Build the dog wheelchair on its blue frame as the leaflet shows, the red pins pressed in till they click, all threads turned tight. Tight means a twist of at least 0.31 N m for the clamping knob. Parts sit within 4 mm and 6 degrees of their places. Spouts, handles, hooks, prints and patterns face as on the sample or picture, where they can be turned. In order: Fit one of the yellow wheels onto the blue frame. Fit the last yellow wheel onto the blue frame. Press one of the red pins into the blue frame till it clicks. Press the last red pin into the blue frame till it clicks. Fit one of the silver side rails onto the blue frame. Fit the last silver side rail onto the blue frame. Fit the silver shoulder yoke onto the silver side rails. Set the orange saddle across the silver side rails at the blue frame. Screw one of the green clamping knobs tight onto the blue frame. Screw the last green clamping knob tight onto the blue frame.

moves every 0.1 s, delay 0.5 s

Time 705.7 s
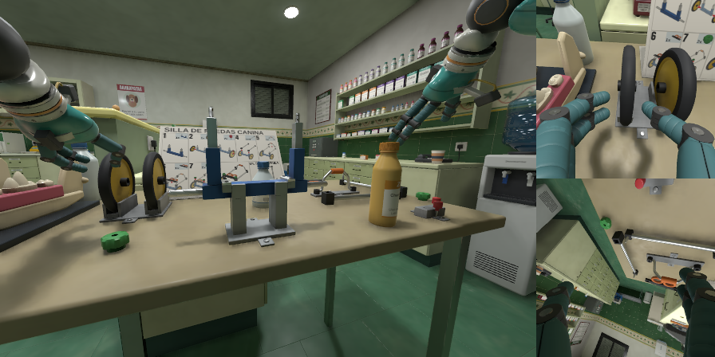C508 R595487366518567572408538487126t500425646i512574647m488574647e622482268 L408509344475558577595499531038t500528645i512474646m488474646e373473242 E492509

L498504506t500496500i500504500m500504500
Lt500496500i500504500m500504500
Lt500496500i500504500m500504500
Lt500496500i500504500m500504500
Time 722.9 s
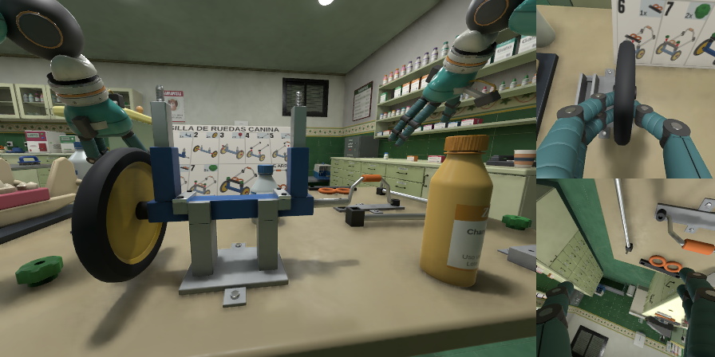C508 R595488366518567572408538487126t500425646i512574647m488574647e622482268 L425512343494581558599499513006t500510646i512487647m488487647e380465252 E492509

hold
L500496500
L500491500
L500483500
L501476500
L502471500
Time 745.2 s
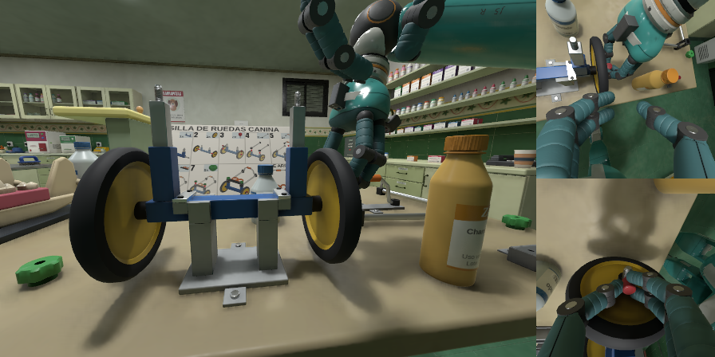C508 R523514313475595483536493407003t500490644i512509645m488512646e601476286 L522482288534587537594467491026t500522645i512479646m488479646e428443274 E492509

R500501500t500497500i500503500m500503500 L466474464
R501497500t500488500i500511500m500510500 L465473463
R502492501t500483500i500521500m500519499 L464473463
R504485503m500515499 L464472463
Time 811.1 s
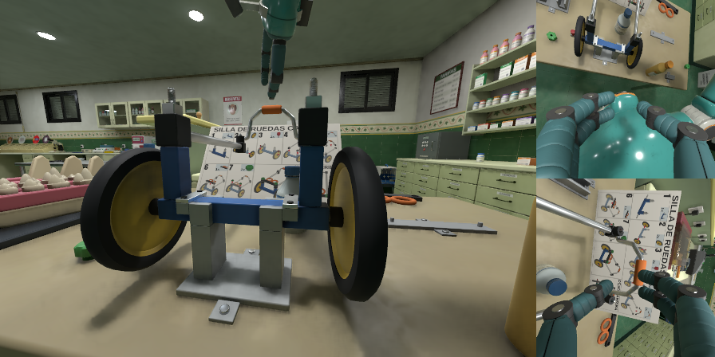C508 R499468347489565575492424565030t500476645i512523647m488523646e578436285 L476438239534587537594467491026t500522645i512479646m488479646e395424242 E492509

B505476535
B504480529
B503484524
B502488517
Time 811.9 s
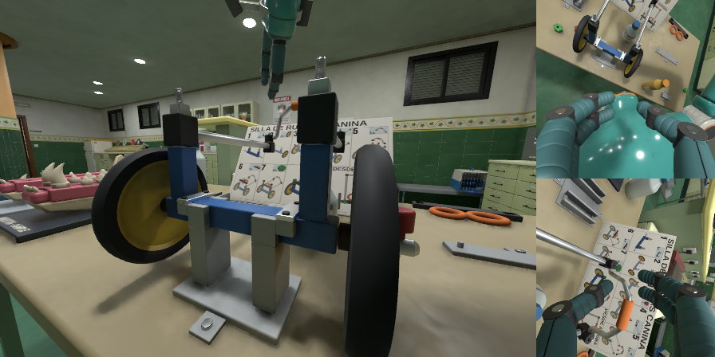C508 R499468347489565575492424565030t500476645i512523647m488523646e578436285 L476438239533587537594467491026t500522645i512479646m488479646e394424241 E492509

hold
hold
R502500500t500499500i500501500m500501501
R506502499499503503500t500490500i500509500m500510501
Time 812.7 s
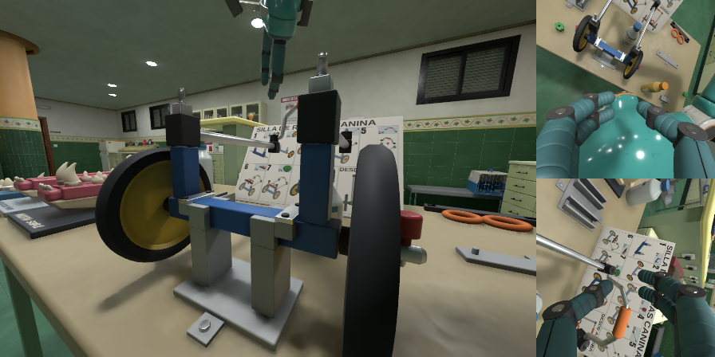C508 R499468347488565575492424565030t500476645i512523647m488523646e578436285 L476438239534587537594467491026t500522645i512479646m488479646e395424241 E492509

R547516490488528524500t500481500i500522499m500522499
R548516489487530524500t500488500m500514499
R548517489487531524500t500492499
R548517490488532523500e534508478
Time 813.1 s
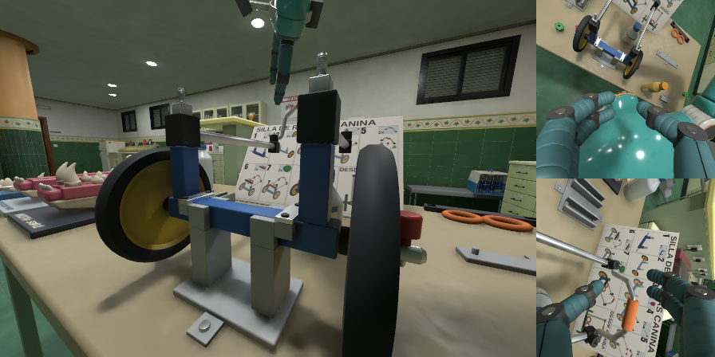C508 R505470346489568573507428569061t500460646i512538647m488538647e584437284 L476438239534587537594467491026t500522645i512479646m488479646e395424241 E492509

R548517490488532521500t500498500e532507476
R548517490488533520500e530508475
R548517491488534519500t500501500e527508475
R547518493488535518500e524507476
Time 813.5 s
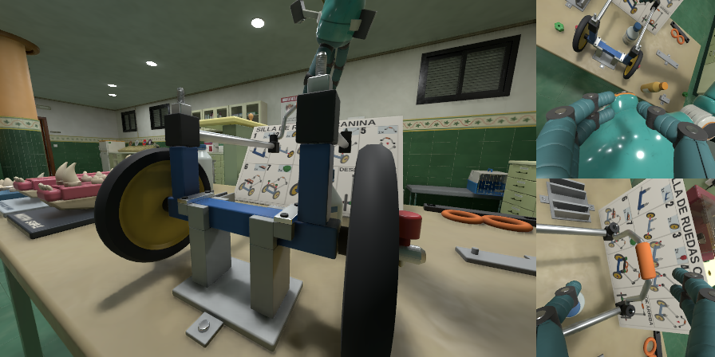C508 R524477342491576564557452566116t500434646i512567647m488566647e599443279 L476438239534587537594467491026t500522645i512479646m488479646e395424241 E492509

R546520497488535517500
R545522502489535516500
R544524506489536514500
R543527509489537513500
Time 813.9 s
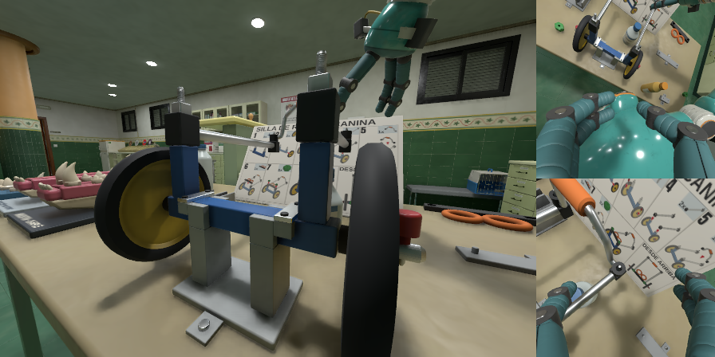C508 R545484337492584553593487535122t500429646i512568647m488569647e614446269 L476438239534587537594467491026t500522645i512479646m488479646e395424241 E492509

R542528512489537512500
R541528515490538511500
R540528515490538510500
R541529515490538508500e496506509
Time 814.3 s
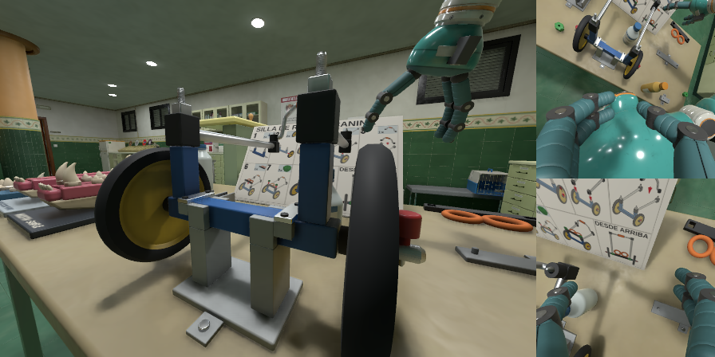C508 R565493335494591542598515483121t500430645i512568647m488569647e623450259 L476438239534587537594467491026t500522645i512479646m488479646e395424242 E492509

R541529515490539507500
R541528515491539505500
R541530514490539504500
R541529515491539503500
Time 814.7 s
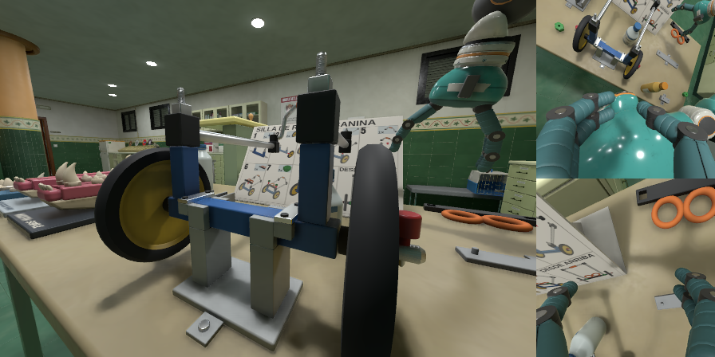C508 R584505340496596529569524432121t500430645i512568647m488569647e625454259 L476438239534587537594467491026t500522645i512479646m488479646e395424242 E492509

R540528515492538502500
R537525514493535500500
R531522511494530500500
R522515508496521499500
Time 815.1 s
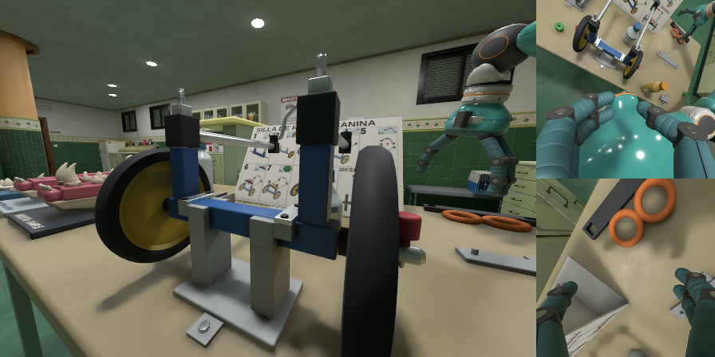C508 R602518346498599516517516403121t500430645i512568647m488569647e622458264 L476439239534587537594467491026t500522645i512479646m488479646e395424241 E492509

R514509505498512499500
R507503502499506499500
hold
hold
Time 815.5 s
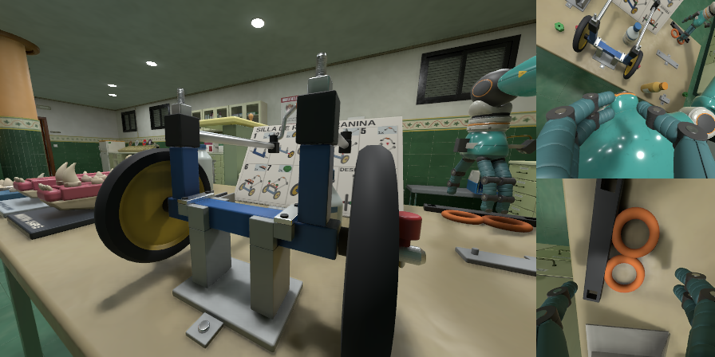C508 R619530352500600504462503408121t500430645i512568647m488569647e614466275 L476438239533587537594467491026t500522645i512479646m488479646e395424241 E492509

hold
R499502497501500499500t500505500i500495500m500495500
R498504492501501499500
R499509492i500495500m500495500
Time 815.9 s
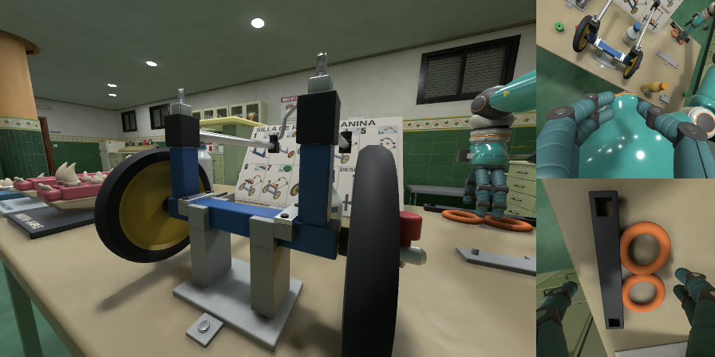C508 R625535354500600499443499418121t500430645i512568647m488569647e607471282 L476438239533587537594467491026t500522645i512479646m488479646e395424241 E492509

R500512496t500503500i500495500m500495500
R499512499i500495500m500495500
R499508500t500502500i500495500m500495500
R500504500t500503500i500495500m500495500
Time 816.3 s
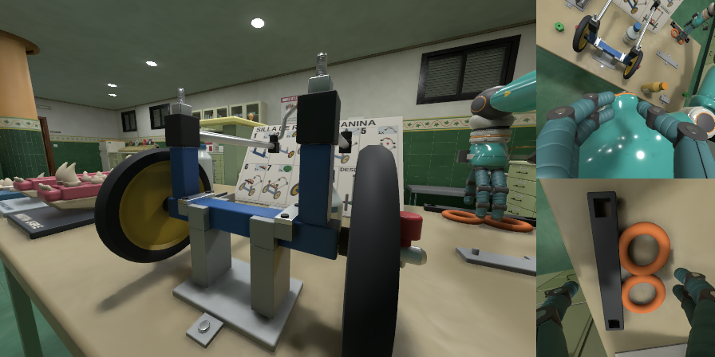C508 R625535353502600500442501418116t500433646i512566647m488566647e609471281 L476438239534587537594467491026t500522645i512479646m488479646e395424241 E492509

Rt500503500i500495500m500495500
Rt500504500i500495500m500495500
Rt500504500i500495500m500495500
Rt500504500i500494500m500494500
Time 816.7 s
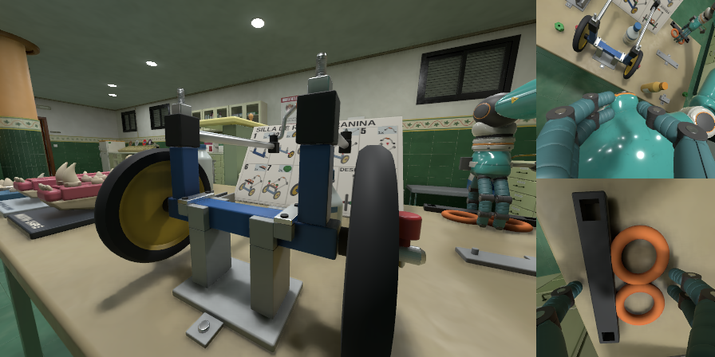C508 R625540351502600500442501419106t500437646i512560647m488560647e612471278 L476439239534587537594467491026t500522645i512479646m488479646e395424241 E492509

Rt500503500i500494500m500494500
Rt500503500i500494501m500494501
Rt500504500i500494501m500494501
Rt500504500i500494500m500494500
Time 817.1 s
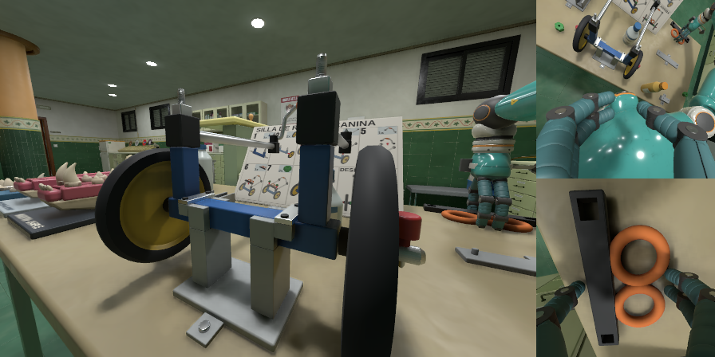C508 R625540351501600500442501419098t500441646i512555646m488556646e612472278 L476439239534587537594467491026t500522645i512479646m488479646e395424241 E492509

Rt500499500i500495500m500495500
Rt500501500i500499500m500499500
Rt500514500i500492500m500492500
R500500501t500528498i500483499m500483499
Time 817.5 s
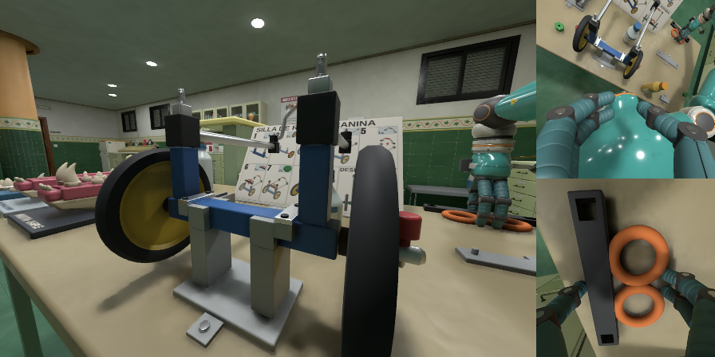C508 R625540351501600500442501419089t500444646i512550647m488551646e612472278 L476439239534587537594467491026t500522645i512479646m488479646e395424241 E492509

R500496501t500535496i500475498m500475498
R500490500i500474498m500474498
R497479498501498500500t500534495i500471497m500472497
R492471495501494500500
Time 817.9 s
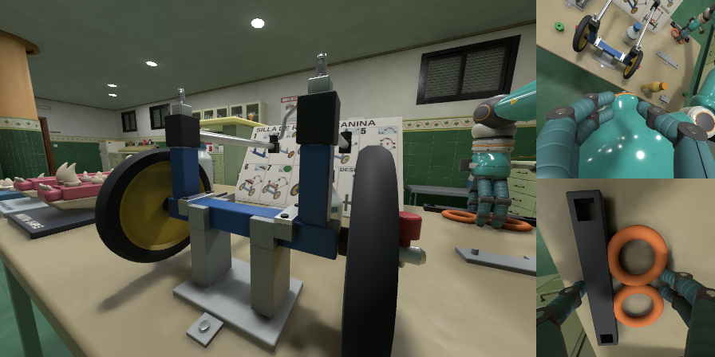C508 R625540351501600500442500419088t500444645i512549646m488549646e612472278 L476439239534587537594467491026t500522645i512479646m488479646e395424241 E492509

R483465487500484500500t500535495i500473497
R473463480499475500500
R466461476499469500500e514475478
R463461475499467500500e511478479
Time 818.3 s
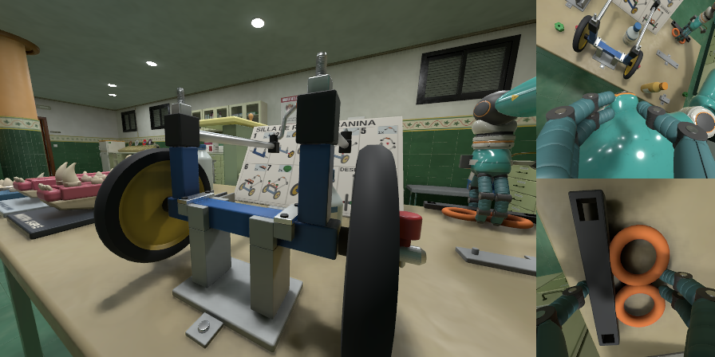C508 R625537351502600500442501419083t500448645i512548647m488548646e612471278 L476438239533587537594467491026t500522645i512479646m488479646e395424241 E492509

R462461474499466500500e508480482
R462461474499466500500e505484487
R462461474499466500500
R463461475499466500500
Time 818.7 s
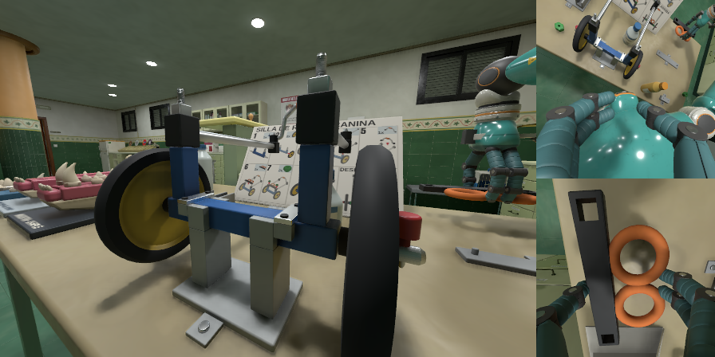C508 R616522345502600501466501406082t500448645i512548647m488548646e617462271 L476438239534587537594467491026t500522645i512479646m488479646e395424241 E492509

R463461475499466501500
R462461475499466501500
R462461475499466500500
R462462475499466500500
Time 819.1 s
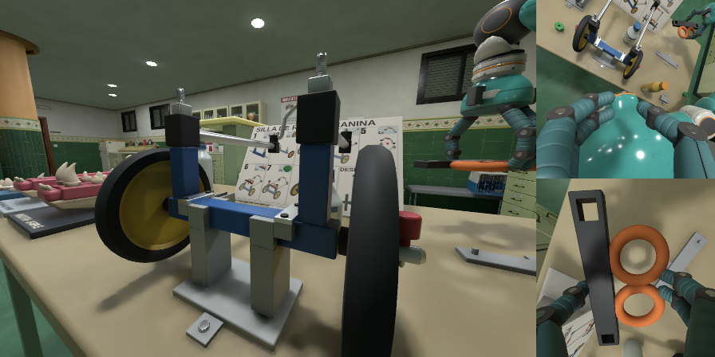C508 R600505334502600501516501401082t500448645i512548647m488548646e621453263 L476438239534587537594467491026t500522645i512479646m488479646e395424241 E492509

R461465476499467500500
R459469478499467500500e486485510
R455476481499466500500e481486515
R451484484499466500500e478488518
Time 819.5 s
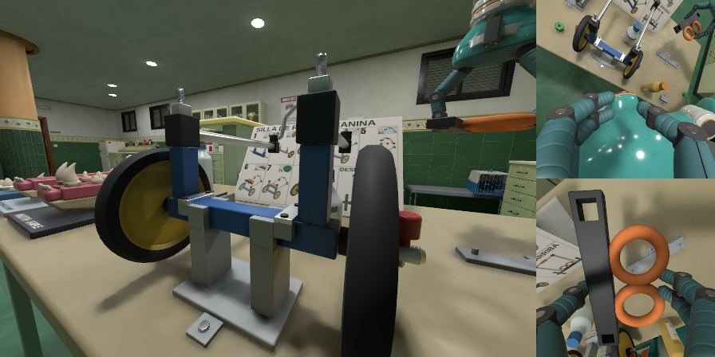C508 R583488323502600501562500422082t500448645i512548647m488548646e621449261 L476438239533587537594467491026t500522645i512479646m488479646e395424241 E492509

R447495489498467500500e474490521
R444500492499467500500e469486520
R442504493499466500500e465489522
R441506493499466501500e461495525
